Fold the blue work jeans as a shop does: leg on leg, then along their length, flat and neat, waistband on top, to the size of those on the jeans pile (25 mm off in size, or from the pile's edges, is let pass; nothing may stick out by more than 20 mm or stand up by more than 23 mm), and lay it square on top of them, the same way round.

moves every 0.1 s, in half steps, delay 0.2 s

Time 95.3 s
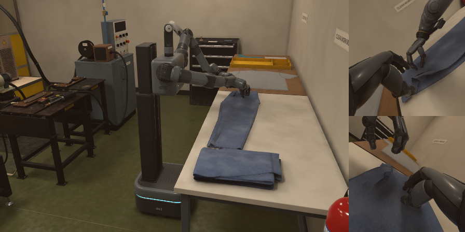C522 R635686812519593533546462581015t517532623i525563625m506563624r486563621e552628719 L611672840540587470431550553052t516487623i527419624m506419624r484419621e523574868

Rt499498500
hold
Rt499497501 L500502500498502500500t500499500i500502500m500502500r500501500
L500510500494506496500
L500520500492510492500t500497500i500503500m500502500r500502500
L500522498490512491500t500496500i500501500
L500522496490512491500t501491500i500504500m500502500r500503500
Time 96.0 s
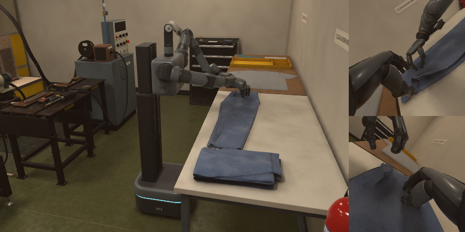C522 R635686812519593533546462580015t517532623i525563625m506563624r486563621e552628719 L611674840541585466434553553050t517487623i527421625m506420624r484420621e524577870

Rt500497501 L498520496491512489500t500499500i500501500m500501500
L498518496491512489500t500493500i500505500m500503500r500503500
R500506500 L498518496490512491500t500501500i500502500m500502500
Rt499496501 L498516494488512491500t500498500m500501500r500503499
L498512494488510491500t501491498i500505499m500503499
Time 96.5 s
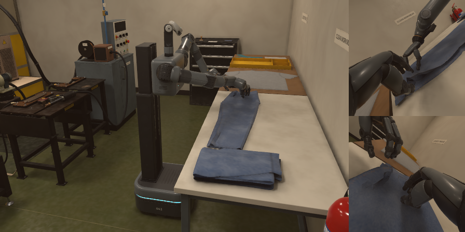C522 R635686812519593533546463581015t517531624i525563625m506563624r486563621e552628719 L611679838544578455446563556039t517479623i526425625m506423624r485424621e527587874

L498510492490510491500t500501500i500501500m500501500r500502500
L501508490494508494500t500496500i500503500m500502500
L505506488t499505501i500499501
L511504485
L515504481
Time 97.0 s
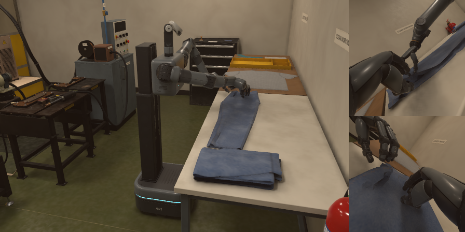C522 R635686812519593533546463580015t517531624i525563625m506563624r486563621e552628719 L610681836544571445455571555032t517476623i526428624m506426624r485427621e529594876

L519504479
Rt499495500 L521502477
L521502477
L521502477
L515500487
